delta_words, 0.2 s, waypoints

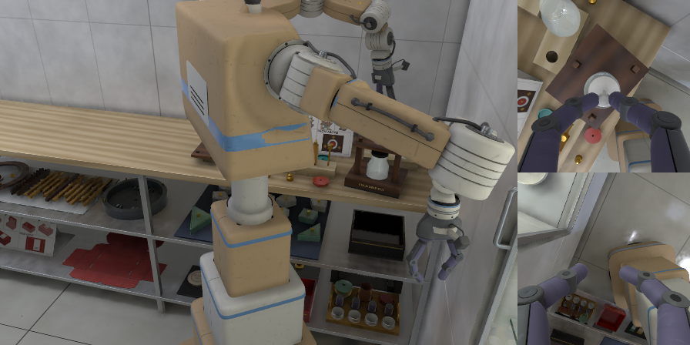R 364 663 729, 0 99 -12, -99 -2 -15, 33, tips 0 -25 146, 0 25 146. L 418 550 1397, 25 97 7, 27 0 -96, 9, tips 0 13 146, 0 -12 146. Base. Camera 838, 0 49 87, 100 0 0

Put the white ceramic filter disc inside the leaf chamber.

R right 0 tipaway 0 open 1t500500500i500500500 L left 1 down 1 away 2 close 9t500494497i500509496 B501499500
